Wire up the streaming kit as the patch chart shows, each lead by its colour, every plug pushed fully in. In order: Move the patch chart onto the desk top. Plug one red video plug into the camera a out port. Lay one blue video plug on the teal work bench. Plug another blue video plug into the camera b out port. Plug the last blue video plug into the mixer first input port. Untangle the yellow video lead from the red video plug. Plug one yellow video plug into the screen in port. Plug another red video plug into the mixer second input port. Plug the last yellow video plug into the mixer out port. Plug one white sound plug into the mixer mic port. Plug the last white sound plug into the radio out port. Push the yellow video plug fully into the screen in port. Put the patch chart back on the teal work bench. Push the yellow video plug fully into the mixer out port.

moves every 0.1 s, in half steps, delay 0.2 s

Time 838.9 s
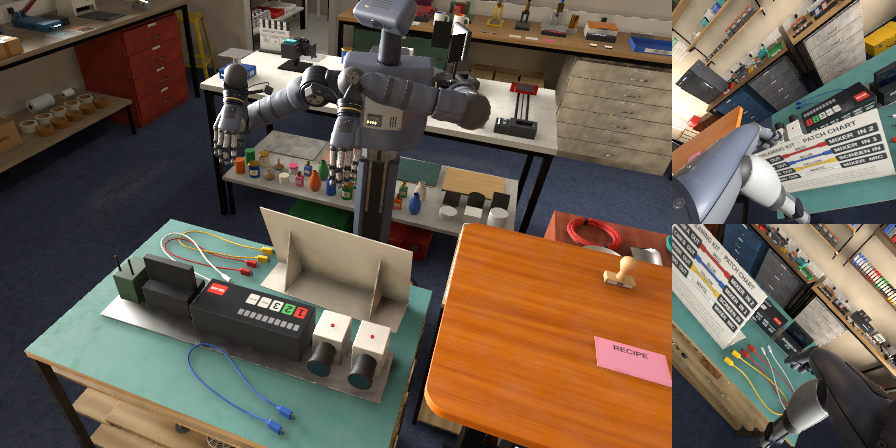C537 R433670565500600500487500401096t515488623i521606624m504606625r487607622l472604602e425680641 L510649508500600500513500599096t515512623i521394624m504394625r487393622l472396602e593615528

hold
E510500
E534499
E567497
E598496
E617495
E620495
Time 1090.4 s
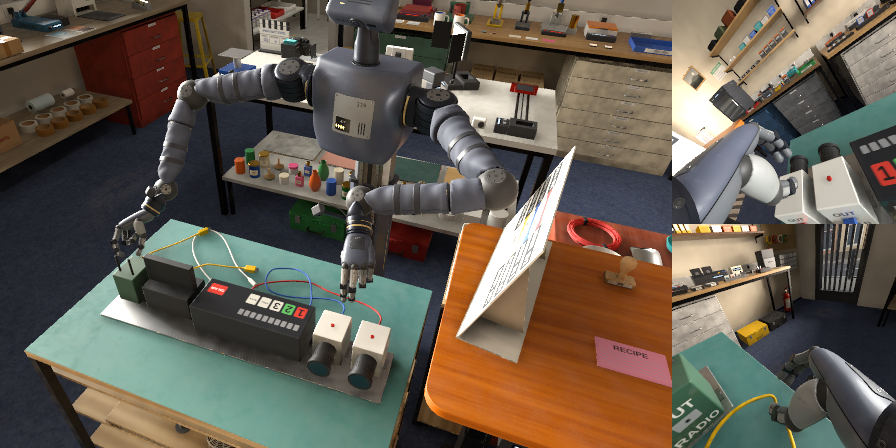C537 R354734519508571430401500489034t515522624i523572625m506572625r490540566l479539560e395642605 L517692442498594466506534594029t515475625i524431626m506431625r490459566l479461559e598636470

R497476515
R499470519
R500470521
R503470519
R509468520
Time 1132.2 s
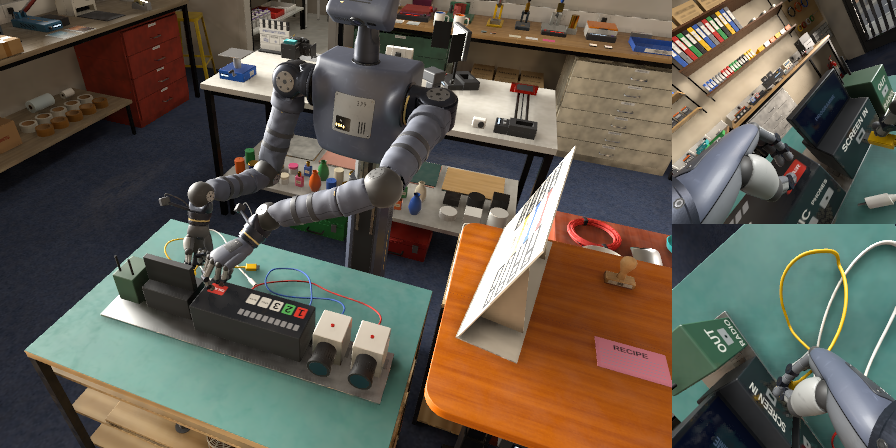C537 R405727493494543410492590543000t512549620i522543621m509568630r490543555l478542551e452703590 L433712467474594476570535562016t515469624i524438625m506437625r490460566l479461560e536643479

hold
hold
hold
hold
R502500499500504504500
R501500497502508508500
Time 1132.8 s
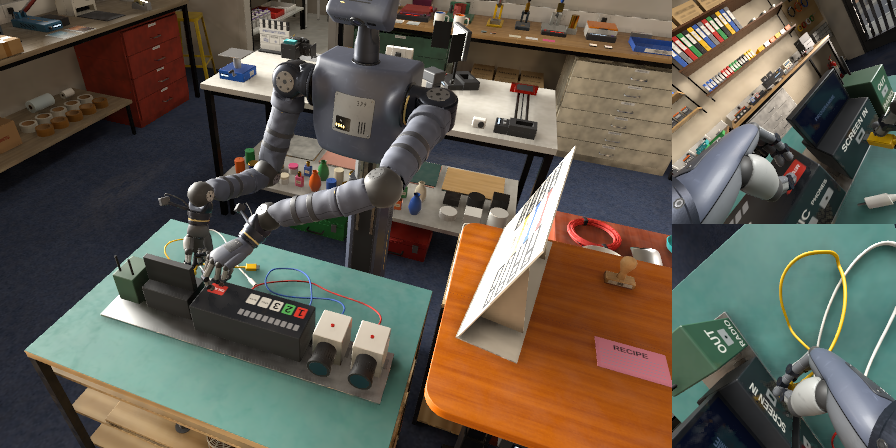C537 R405727493494543410492590543000t512548621i521543622m506567630r490543555l478542551e452703590 L433712467474594476570535562016t515469624i524438625m506437625r490460566l479461560e535643479

R499500494
R498500488499502503500
R498500488 Lt501502500
R497498490
R498498492t505507498m500479491
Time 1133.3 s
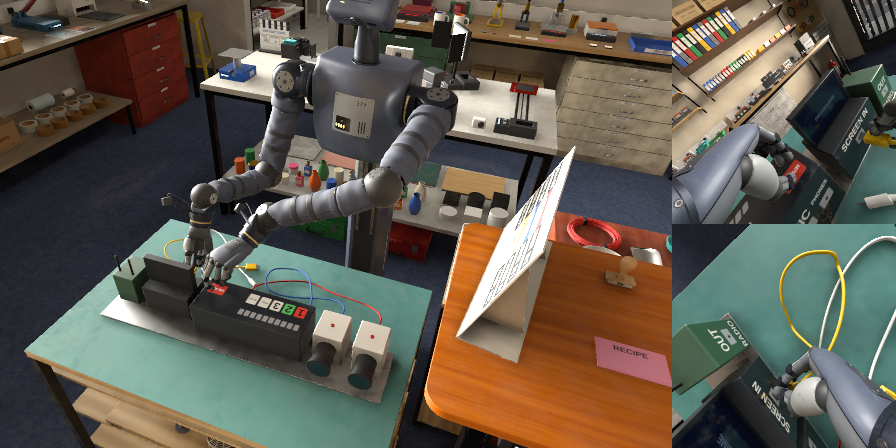C537 R405727491489543410490589544000t512549621i521544622m506567630r490543555l478542551e453703589 L433712467474594476570535562016t515469624i524438625m506437625r490460566l479461560e535643479

R501500493t505510496i500499500m500477490 L501502497
R501500493t505513494i499498499m499475489
Rt506516492i499496498m498474488 Lt500502501
Rt506520489i498494497m498471486
R501500493498504496500t507521489
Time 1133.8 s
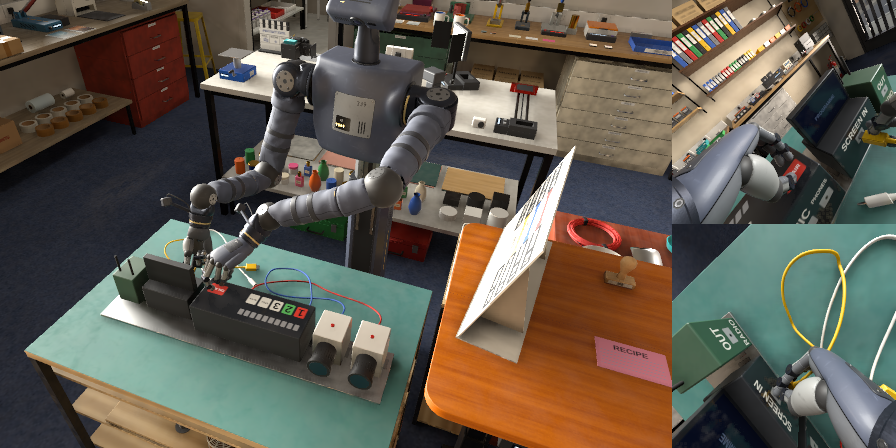C537 R404727491489543410490589544000t512550620i521543622m505567630r490543555l478542551e453703588 L433712467474594476570535562016t516469624i524438625m506437625r490460566l479461560e536643479

R502500490498508492500i499494497
R499496485m496470485 L499502498
R497496481497504499500
R494496480498502501500i497497498m494468485
R495494478 Lt499501500
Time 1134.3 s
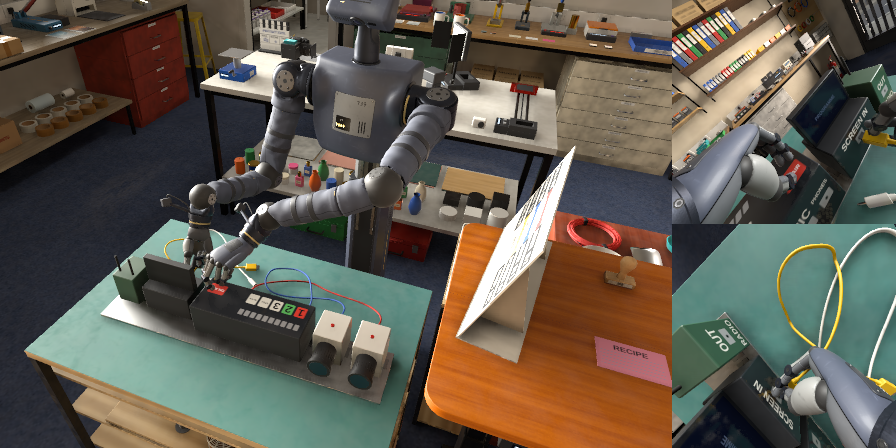C537 R405727490488543411495590544000t513552620i523541621m509569630r490543555l478542551e453703586 L433712467474594476570535562017t516469624i524438625m506437625r490460566l479461560e536643479

R494494476
R495494473i499494497
R496494471
R497496472
R498502496500500500500i497496498
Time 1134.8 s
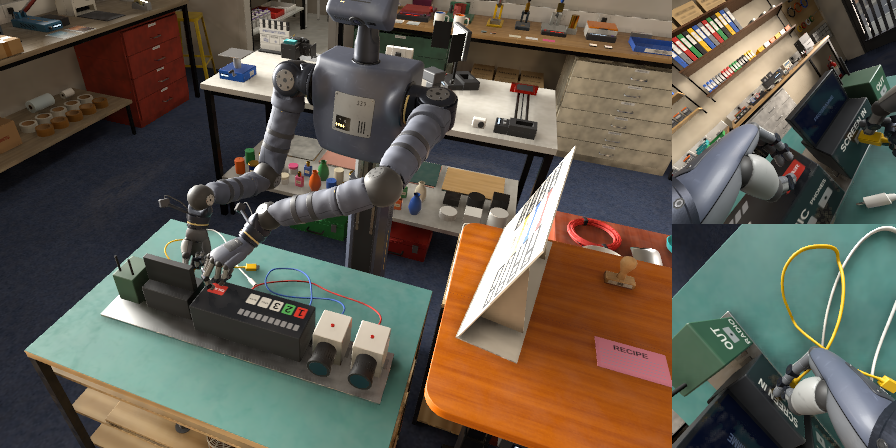C537 R404727489487544411495589545000t512553619i522542621m509570630r490543555l478542551e453703584 L433712467474594476570535562017t515469624i524438625m506437625r490460566l479461560e535643479

Lt500499500
hold
Ri499494497
R498502496 L498502501
Lt500501500
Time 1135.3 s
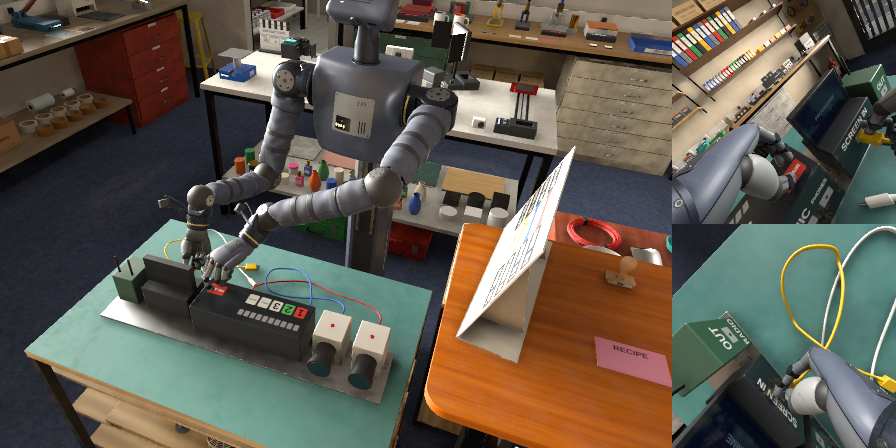C537 R404727488487545411495589545000t512552619i520542621m509569630r490543555l478542551e453703584 L433712467474594476570535562016t515468624i524438625m506437625r490460566l479461560e536643479

R499500498i498497498 Lt501501500
hold
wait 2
R500500500 Lt501502501
hold
hold
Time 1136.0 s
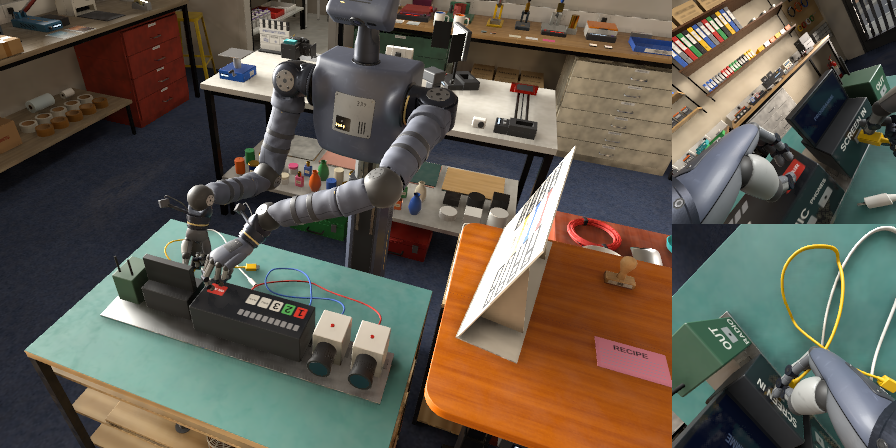C537 R404727488487544411495589545000t513552619i522541621m509569630r490543555l478542551e453703584 L433712467474594476570535562016t515468624i524438625m506437625r490460566l479461560e535643479

hold
Rt506517490m496469485r500500501 L500478500
Rt504505496i500504501m497478489r500499502l501499502 L502452499
R496504502t503483503i503519504m498494494r500498506l501499503 L515436494500496500500
R495508503498500501500t503474505i503526505m499505497r500496507l501498507 L537438489500490500500t499499499
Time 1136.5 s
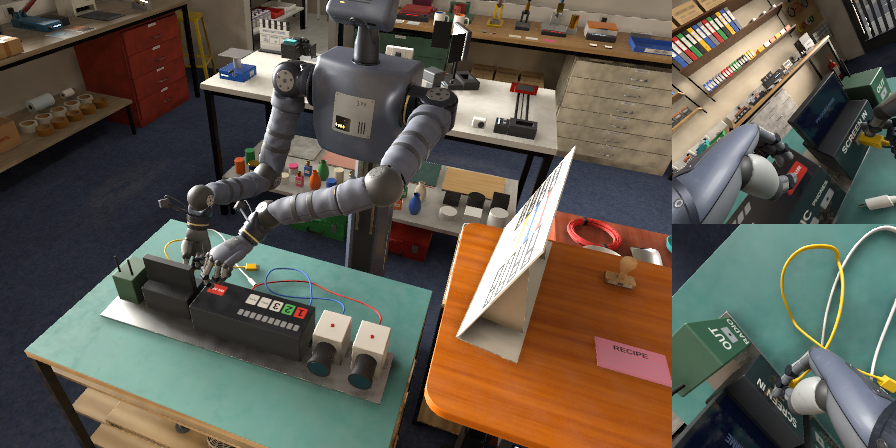C537 R404727489487544411495589545000t513552619i522541621m509569630r490543556l478542551e453703584 L433709467474594476570535562017t516469625i524438625m506437625r490460566l479461560e536642479

R494508506t503468506i503525505m499507497r500498508l500499504 L567458478500482500500
R497506506498500501500t502475503i500518501m499507497 L593478471500474500500
R495502503496500502500t502479502i499509500m499502498r500501503l500500502 L608488465502470499500
R492502502t503482501 L612492463502470499500
R486500508t503484501 L611494461502470499500
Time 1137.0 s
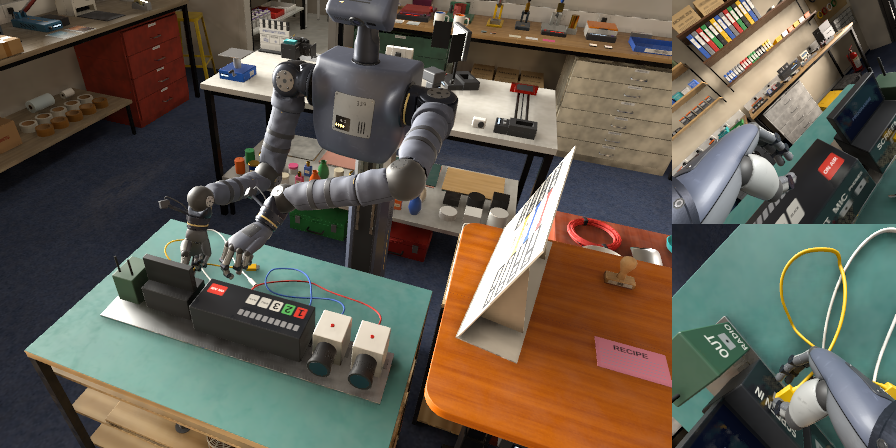C537 R403729491487543411495590544029t513528623i524569625m506574625r490540565l478540556e453703586 L450697462478594472559535572016t515468624i524438625m506437625r490460566l479461560e546633472

R479494516t504485501l500500501 L609494462499470498500
R480484522m500500501 L610494464499470498500
R483474527t504493501 L609494467502470499500
R491452534t500504501l500499501 L609492467502468499500
R500428538t499509500m500499500e484496520 L611492466501468497500
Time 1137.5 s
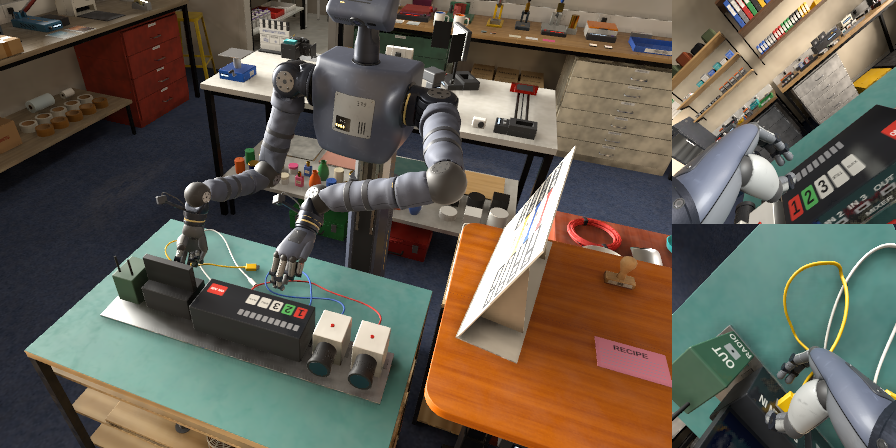C537 R400728494487542410494590543047t516512624i524573625m506574625r490540566l478540559e452703589 L478695452485594468539535585016t515468624i524438625m506437625r490460566l479461560e567631467

R509424534500494504500t498510500e479494520 L611494466499470498500
R516434526502484508500 L605498467500472500500
R524458507505474513500l501500500 L582514472502476499500
R534480491506464520500 L555532480501484497500
R540496481506458524500 L528542489499492498500
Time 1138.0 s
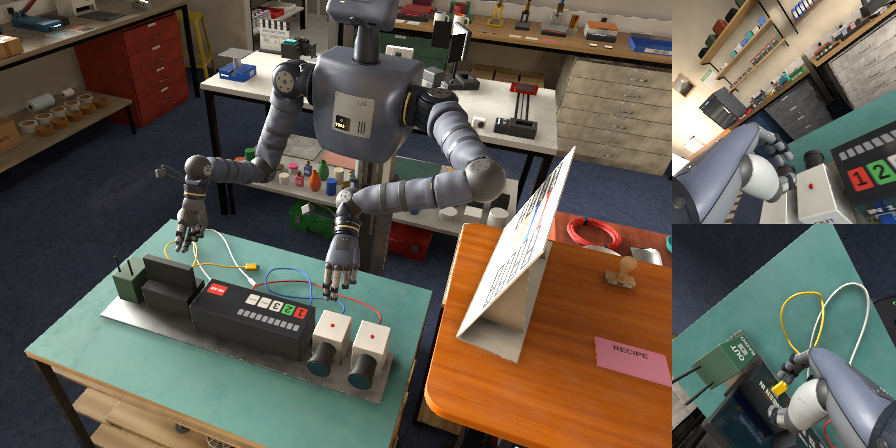C537 R400711503490543410489589543039t515519624i524573625m506573626r490540566l478539560e448702594 L508693443494594466513534593016t515468624i524438625m506437625r490460566l479461560e588629467

R541502478507456526500 L512542496
R542502477509456525500 L503526501
R542500477506456524500
R543502479506454524500e471488504
R542504482509454525500e470486503
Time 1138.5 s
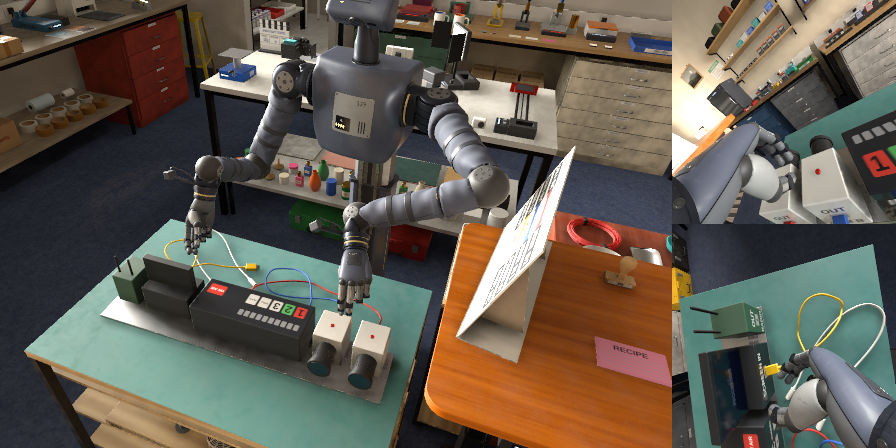C537 R412709498514550414454580539038t515520624i524573625m506573626r490540566l479539559e442700597 L516703440498594466506534594016t515468624i524438625m506437625r490460566l479461560e592633468

R542502482507456526500e474486498
R542502482506456524500
R543504484506456524500
R543504484507456526500
R543502486507456526500
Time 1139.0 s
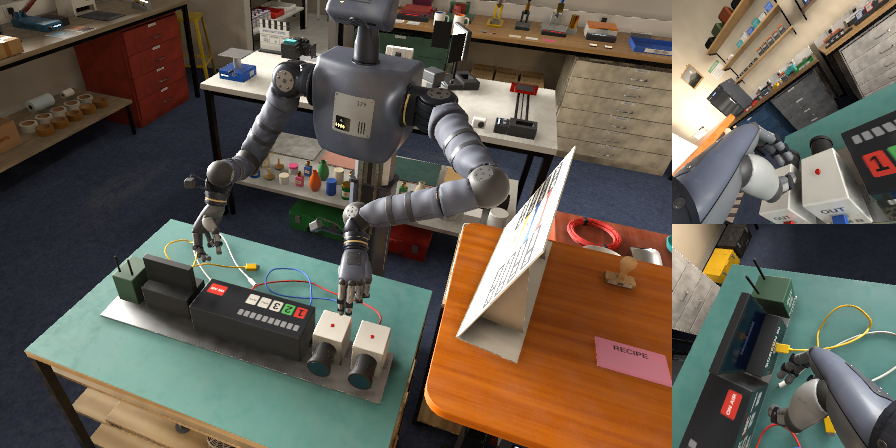C537 R426710493537563431422561514038t515520624i524573625m506573626r490540566l479539559e435697597 L516702440498594466506534594016t515468624i524438625m506437625r490460566l479461560e592633468

R544504488507456526500
R544504488507456526500
R544504488507456526500
R544504488507458526500
R543504491505458527500e482486480
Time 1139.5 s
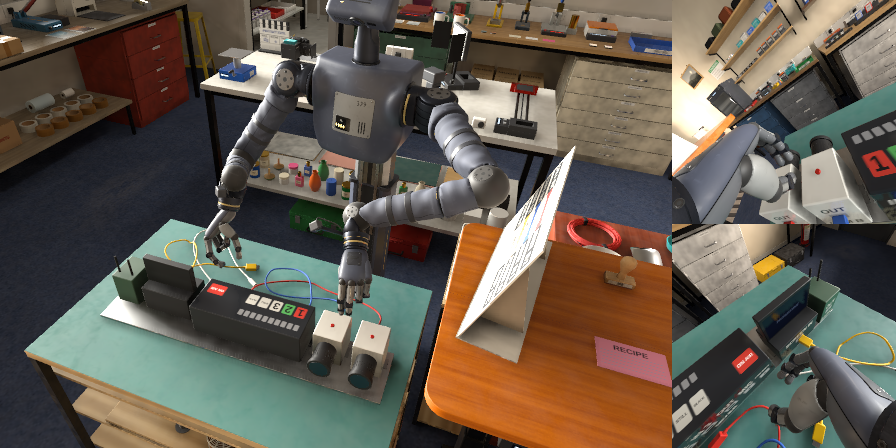C537 R438712490544577454410540481038t515520624i524573625m506573626r490540566l479539559e430694593 L516702440498594466506534594016t515468624i524438625m506437625r490460566l479461560e592633468

R543504491505456527500e482484480
R541506492507456526500e488486477
R540506494507458526500e489488476
R543504495505458527500
R542504493505456527500
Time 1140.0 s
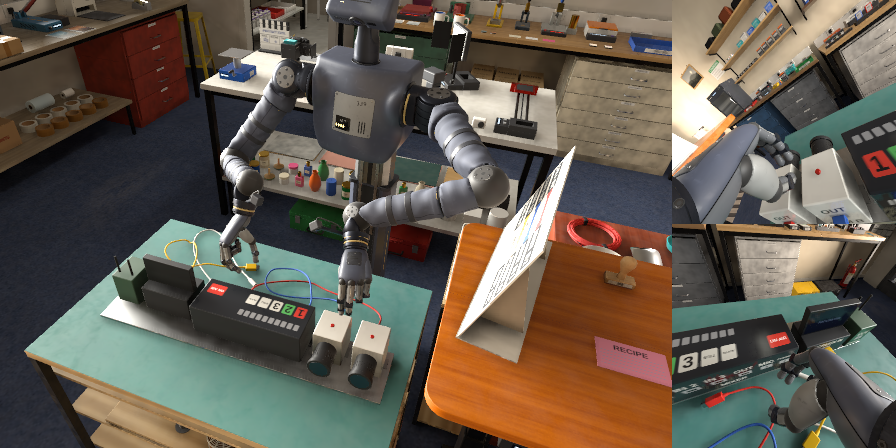C537 R450714488537590477418519446038t515520624i524573625m506573626r490540566l479539559e426690586 L516702440498594466506534594016t515468624i524438625m506437625r490460566l479461560e592633468

R540504494505456527500
R539504497505458527500
R541506496505458527500
R539510497505458527500
R536514495504462525500
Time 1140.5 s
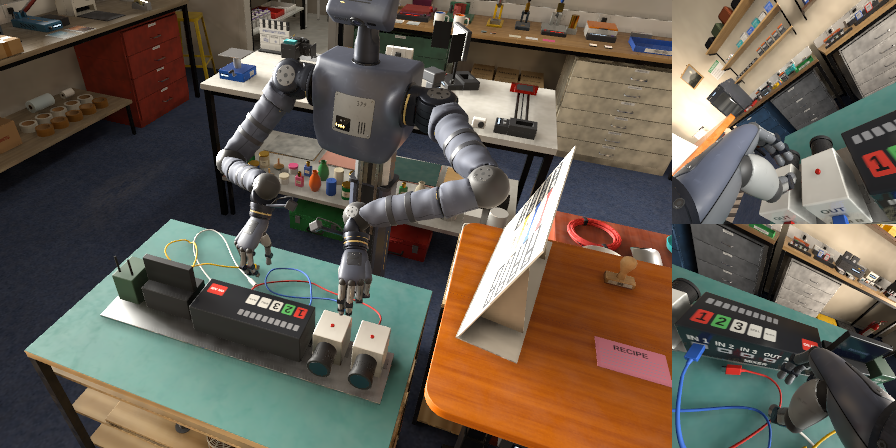C537 R459716487520598492440506420038t515520624i524573625m506573626r490540566l479539559e425687579 L516702440498594466506534594016t515468624i524438625m506437625r490460566l479461560e592633468

R524530489503472519500
R513546486502482512500
R504548486501490506500e506502494
R498540488e504502498
R498524492
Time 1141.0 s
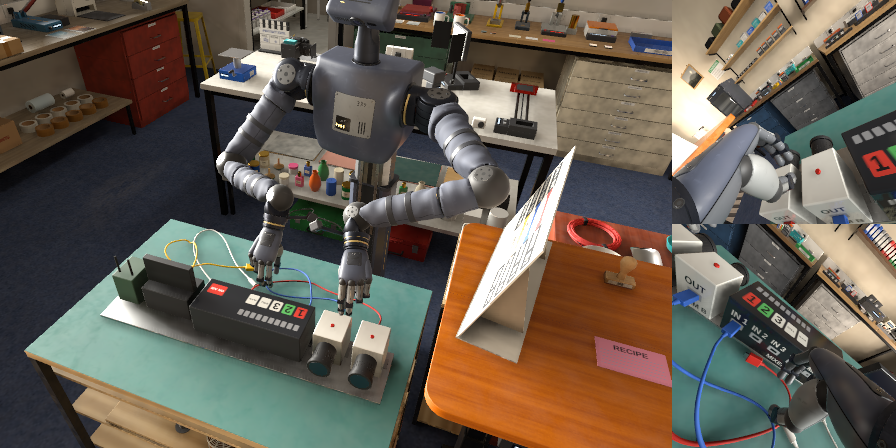C537 R467723485500600500467500406038t515520624i524573625m506573626r490540566l479539559e427686573 L516702440498594466506534594016t515468624i524438625m506437625r490460566l479461560e592633468

L500500500
hold
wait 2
Ri500501500
Rt515506500i501511500m500505501r500500501
Rt540527492i502533496m500526503r499500517l500499504
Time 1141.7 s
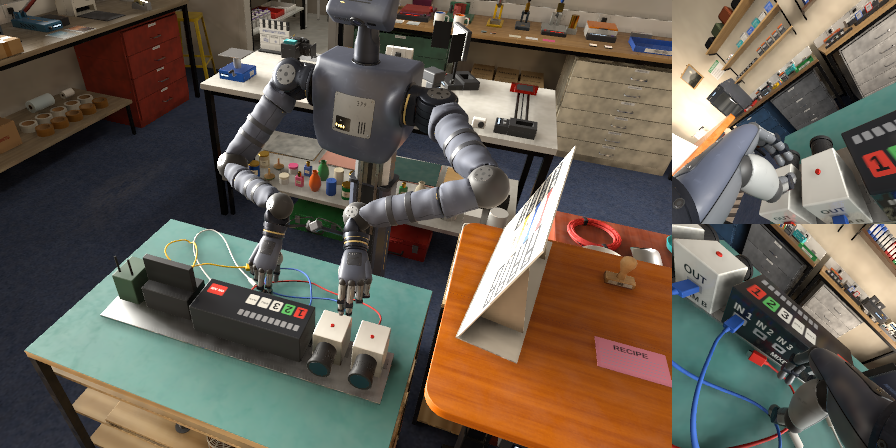C537 R466728483499600500468499405038t515520624i524573625m506573626r490540566l479539559e427687573 L516703440498594466506534594016t515468624i524438625m506437625r490460566l479461560e592633468

Rt552548477i502552486m500551497r496527548l496507529
Rt538562461i502556474m499565482r491578547l488541544
Rt503563454i501539476m498553476r493598519l477575527
Rt488541469i501522484m499532482r496577488l482573502
Rt492517486m499523485r500533482l495547483
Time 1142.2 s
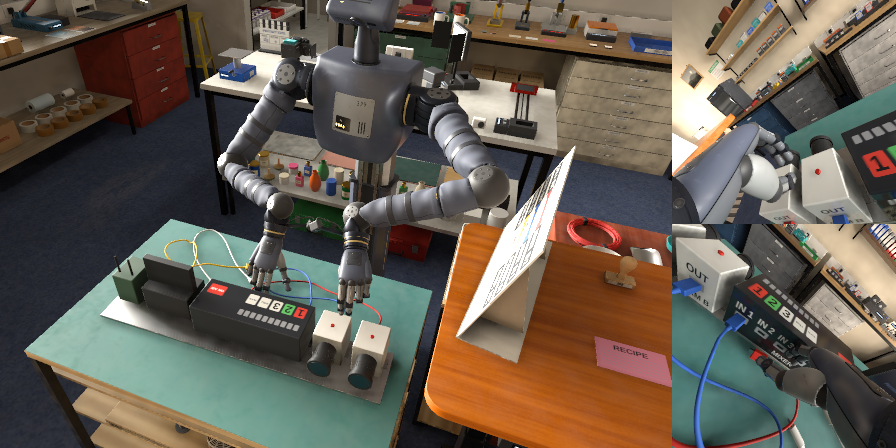C537 R467729485500600501468501405034t572572597i525621615m506621624r484585621l470556599e427687573 L516702440498594466506534594016t515468624i524438625m506437625r490460566l479461560e592633468

Rt498502499i502509492m499513491r501512490l500516488 L501504493
Rt497492510i503499501m499468506r502488506l502497502
Rt487485517i502492506m499421485r505435503l507456515 L499504494
Rt477481517i502488507m500414452r507410467l516422494
Rt478485510m501443441r506427440l516427463
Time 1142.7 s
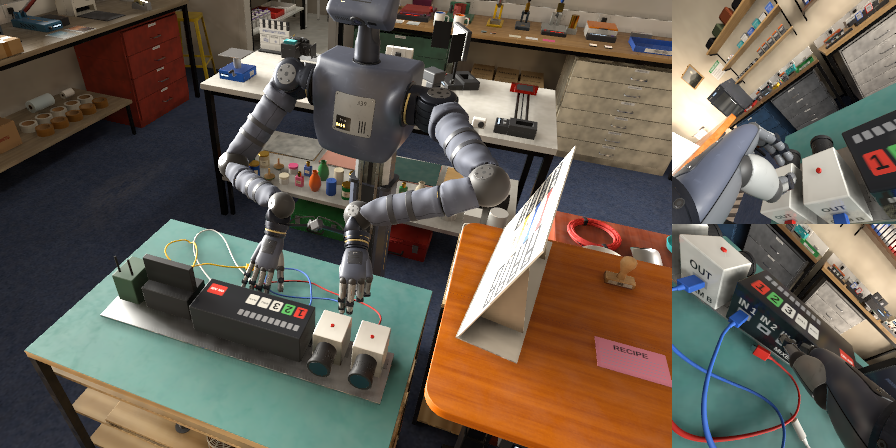C537 R467729485500600501468501405006t559597581i526622614m505615625r483622615l460616592e428687574 L516702440498594466506534594016t515468624i524438625m506437625r490460566l479461560e592633468

Rt483493503i502498501m501484459l516462454 L498500501
Rt493496501i502498501l508493470
Rt498498499i502497502m500500493r500502496l501501489
R500502500t500498500i501496502m500501495r500500498l500500497
R504512503t500498500r500500499l500500498
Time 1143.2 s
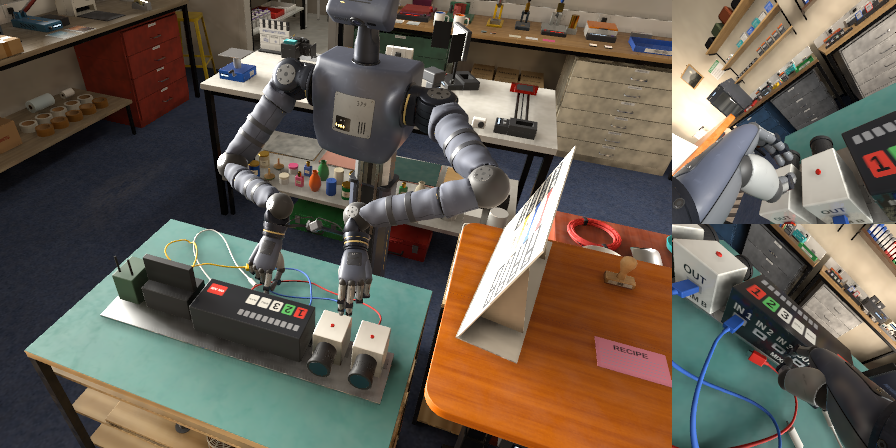C537 R466728483500600500468499405000t533580595i529613620m505539569r490537560l479537558e427687573 L516702440498594466506534594016t515468624i524438625m506437625r490460566l479461560e592633468

R505524504i499499501l500500498
R505526504
R504524503
R503524501
R500524500
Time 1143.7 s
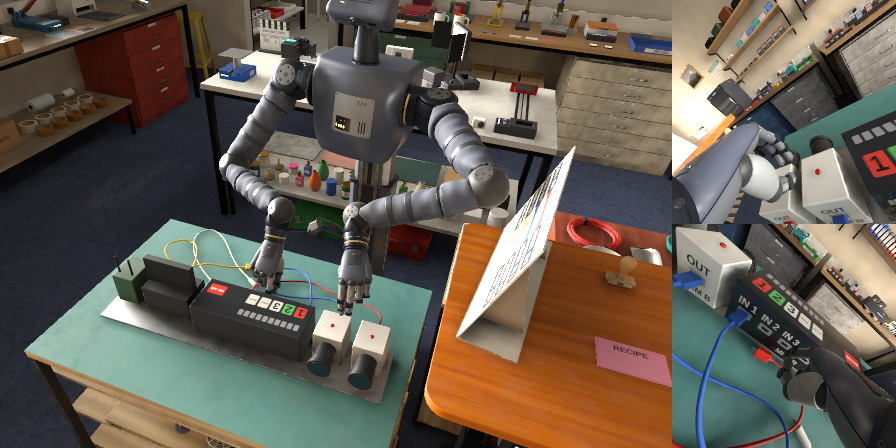C537 R467733484500600500468500405000t533578595i529610622m505540564r490537559l478537555e428688574 L516702440498594466506534594016t515468624i524438625m506437625r490460566l479461560e592633468

R500524500
R503522501
R505514502
R511506503i500500499 L500500500
R515504503
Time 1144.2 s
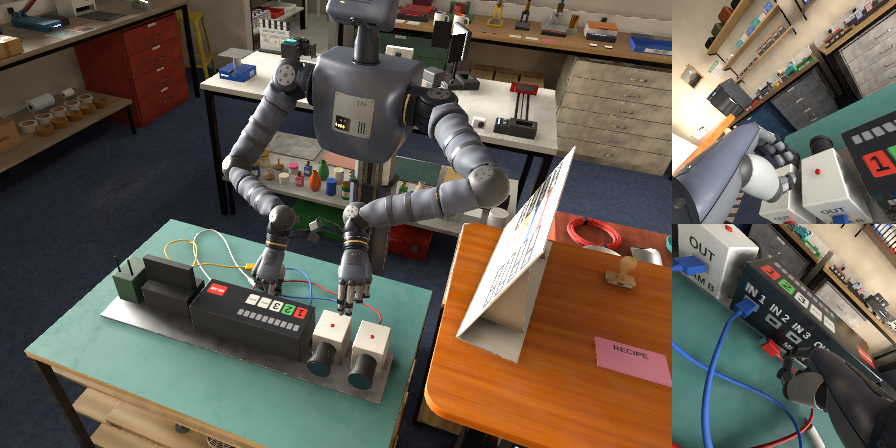C537 R468739484500600500468499405000t533578595i528610622m505540564r490537559l478537554e430690575 L516702440498594466506534594016t515468624i524438625m506437625r490460566l479461560e592633468

R516502505i501499500
R515502510
R511502517
R510500519i501498501
R510500519
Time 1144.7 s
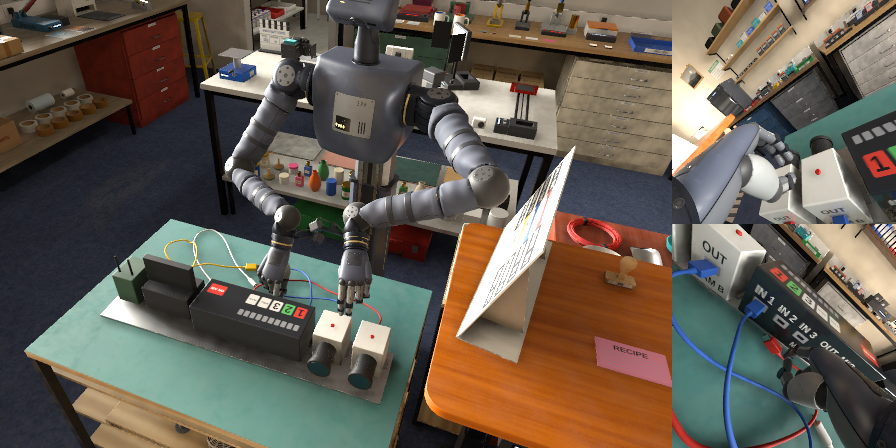C537 R471740486500600499468499405000t533578595i529612620m505540564r490537559l478537554e432691575 L516703440498594466506534594016t515468624i524438625m506437625r490460566l479461560e592633468

R510502519502500499500i500497501e495500507
R509502520
R508500519
R507500517i500497501
R500498509
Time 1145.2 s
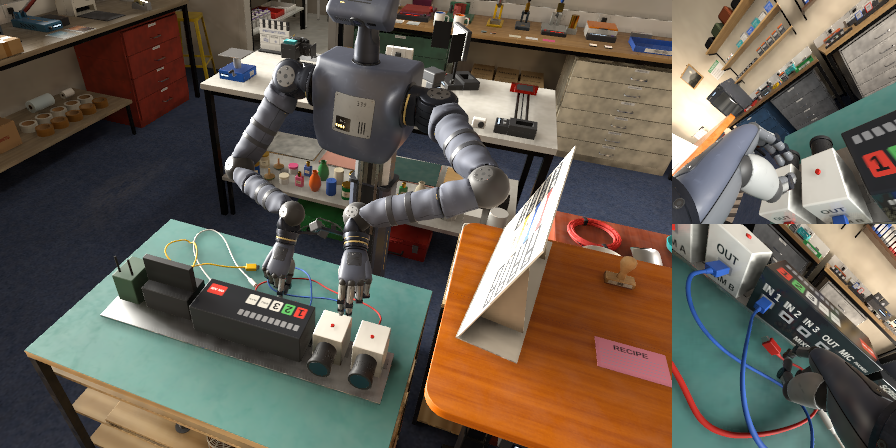C537 R474740491500600499468499405000t533578595i529611621m505540564r490537559l478537554e432692578 L516703440498594466506534594016t515468624i524438625m506437625r490460566l479461560e592633468

R491490500i499497501
R488474495
R489458497i499499501
R491452500i500501500
R494456501i500502500
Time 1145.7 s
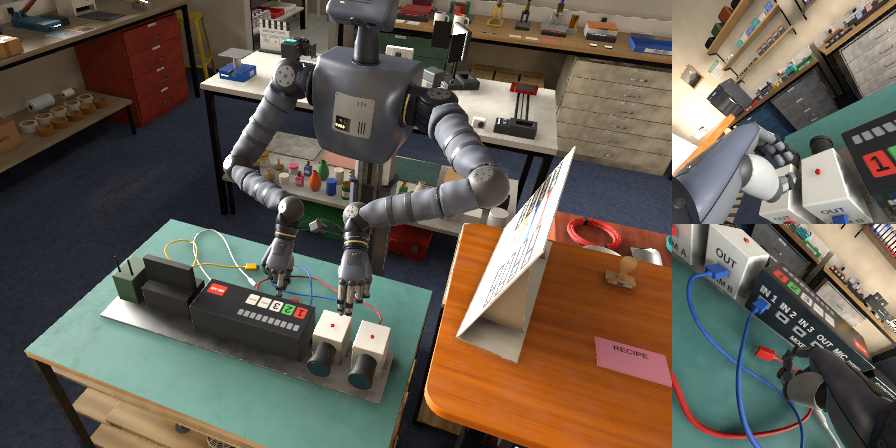C537 R473736492500600500468500405000t533578595i529608622m505540564r490537559l478537554e430691579 L516703440498594466506534594016t515468624i524438625m506437625r490460566l479461560e592633468

R496474502i500502499
hold
hold
hold
hold
Rt499494508i499499501m500499504
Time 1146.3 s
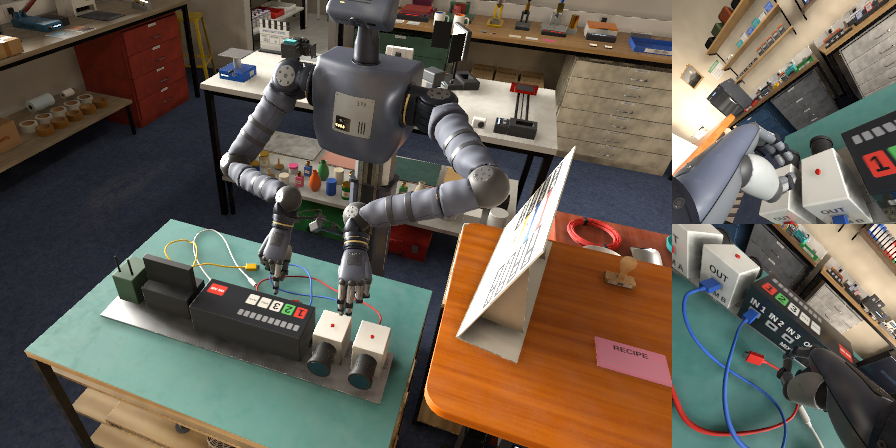C537 R472728492500600500468500405000t533578595i529610621m505540564r490537559l478537554e428689578 L516703440498594466506534594016t515468624i524438625m506437625r490460566l479461560e592633468

Rt497472524i498498502m500499521r500501501
Rt491443532i496497503m500526553l500500501
Rt485422522i496496503m501559556r500502505l501500501
Rt486440508m501559538r500501504l501501504
Rt489460497m501540511
Rt495483496m500520500r500500502
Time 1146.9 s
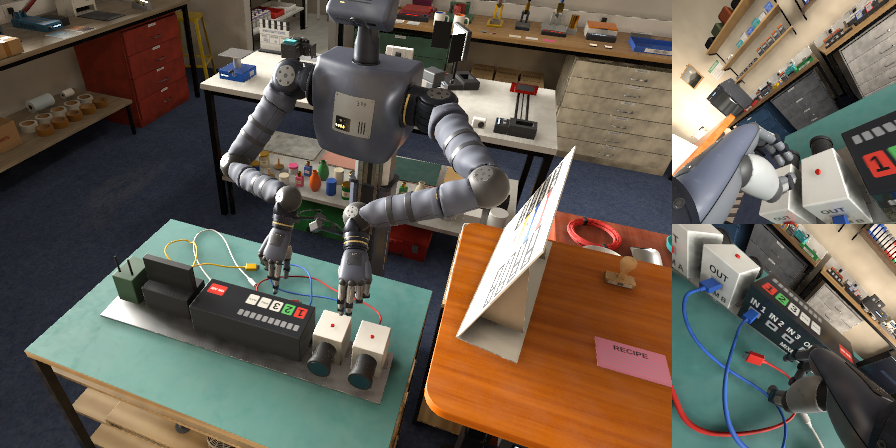C537 R472729492500600500468500405040t526528627i525608623m505559615r490538561l478537555e428689578 L516703440498594466506534594016t515468624i524438625m506437625r490460566l479461560e592633468

hold
Ri500502499r500501501l500501501
Rr500501501
Rt500504501i500496500m500496499r500501501l500501501
Rt500511501i500490500m500489500
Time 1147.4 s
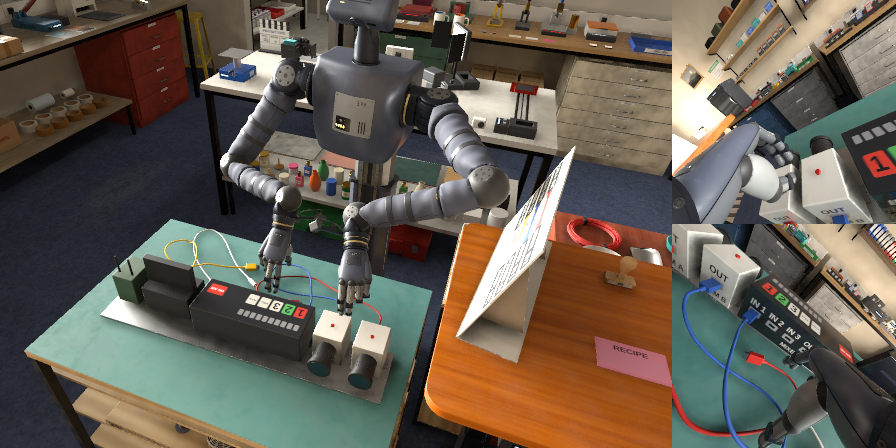C537 R472728492500600500468500405096t515488623i524603625m506605626r490539565l479538559e428689578 L516703440498594466506534594016t515468624i524438625m506437625r490460566l479461560e592633468

Rt500513501m500488500
Rt500513500m500487500
Rt500511500i500493499m500488500
Rt500512500i500489500m500488500
Rt500513500i500489500m500488500
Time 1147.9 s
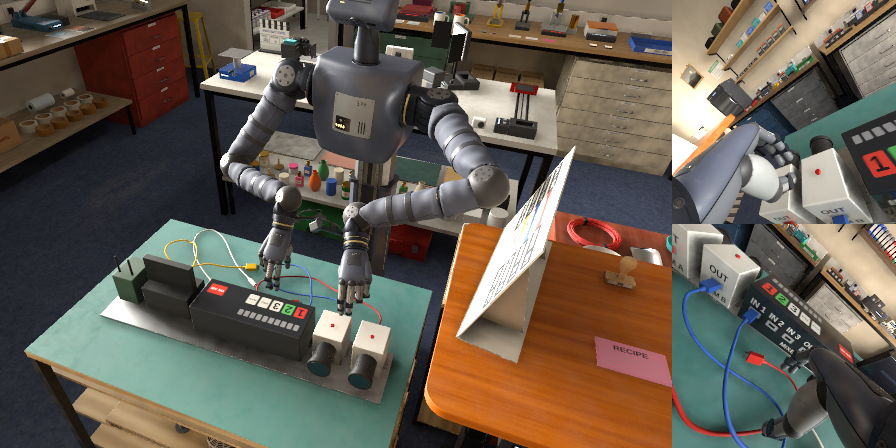C537 R472728492500600500468500405076t515501625i524592626m506593625r490540566l479539560e428689578 L516703440498594466506534594016t515468624i524438625m506437625r490460566l479461560e592633468

Rt500511500i500489500m500488500
Rt500510500i500488500m500488500
Rt500509500i500488500m501493500
Rt500504500i500494500m501495500
Rt500503500i500496500m500497500
